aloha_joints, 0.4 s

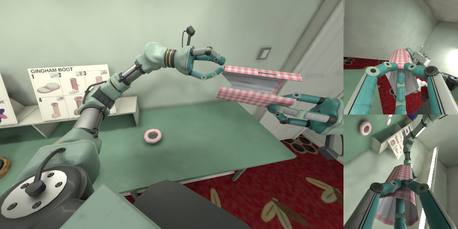R joints 66 47 -44 103 -58 65 103, 470 -79 437, -6 100 -7, -17 6 98, 0, tips 0 -6 145, 4 3 145, -9 2 146. L joints 78 51 -50 101 -54 53 -92, 514 102 515, 16 -99 -1, -58 -10 81, 16, tips 0 17 146, 14 -8 146, -14 -8 146. Torso joints 367. Base. Head 30 40. Camera 100 43 631, 66 38 -65, 50 -87 0
[1.357, 0.896, -0.875, 1.769, -0.941, 0.919, -1.614, 0.11, 0.000, 0.017, 0.146, 0.014, -0.008, 0.146, -0.014, -0.008, 0.146, 1.149, 0.828, -0.774, 1.805, -1.005, 1.142, 1.792, 0.00, 0.000, -0.006, 0.145, 0.004, 0.003, 0.145, -0.009, 0.002, 0.146, 0.367, 0.000, 0.000, 0.000, 0.522, 0.699]

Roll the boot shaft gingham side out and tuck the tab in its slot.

[1.394, 0.810, -0.932, 1.780, -1.003, 0.822, -1.518, 0.06, 0.000, 0.012, 0.147, 0.009, -0.005, 0.147, -0.010, -0.006, 0.147, 1.149, 0.828, -0.774, 1.805, -1.004, 1.141, 1.793, 0.15, 0.000, 0.013, 0.133, -0.019, -0.011, 0.125, 0.019, -0.010, 0.125, 0.367, 0.000, 0.000, 0.000, 0.520, 0.701]
